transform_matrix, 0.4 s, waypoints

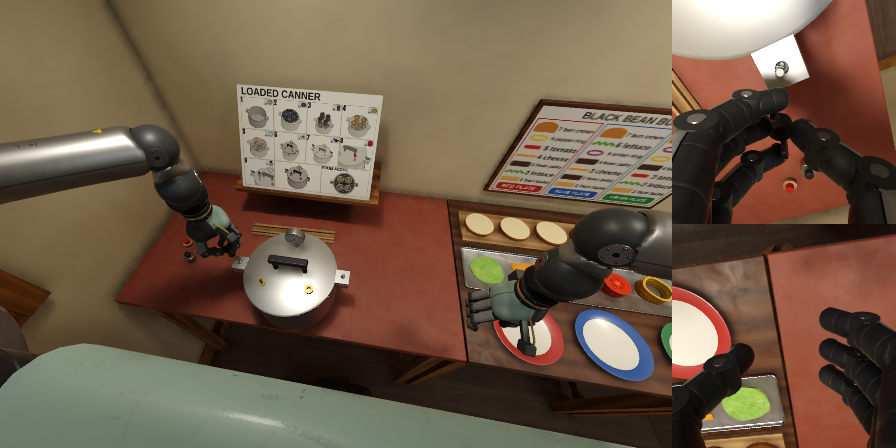R 355 -296 1008, 1 0 -100, 6 100 1, 45, tips 0 -30 145, 23 32 147, 0 32 147, -23 33 147. L 435 358 1011, 2 -1 -100, -88 47 -3, 11, tips 0 13 144, 23 -6 145, 0 -16 146, -23 -3 146. Base. Camera 128 12 1590, 59 10 -80, 16 -99 0
right matrix: -0.998 0.057 0.010 0.355 0.057 0.998 0.004 -0.296 -0.010 0.005 -1.000 1.008; gripper: 0.045; thumb: 0.000 -0.030 0.145; index: 0.023 0.032 0.147; middle: 0.000 0.032 0.147; ring: -0.023 0.033 0.147
left matrix: -0.468 -0.884 0.024 0.435 -0.884 0.467 -0.010 0.358 -0.002 -0.026 -1.000 1.011; gripper: 0.011; thumb: 0.000 0.013 0.144; index: 0.023 -0.006 0.145; middle: 0.000 -0.016 0.146; ring: -0.023 -0.003 0.146
base: 0.000 0.000 0.000

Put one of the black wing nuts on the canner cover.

right matrix: -0.998 0.057 0.011 0.355 0.057 0.998 0.004 -0.296 -0.010 0.005 -1.000 1.008; index: 0.023 0.033 0.147; middle: 0.000 0.032 0.146
left matrix: -0.423 -0.906 0.018 0.442 -0.906 0.423 -0.008 0.332 -0.001 -0.019 -1.000 1.026; gripper: 0.000; thumb: 0.000 0.004 0.140; index: 0.023 -0.003 0.144; middle: 0.000 -0.007 0.143; ring: -0.023 0.001 0.144
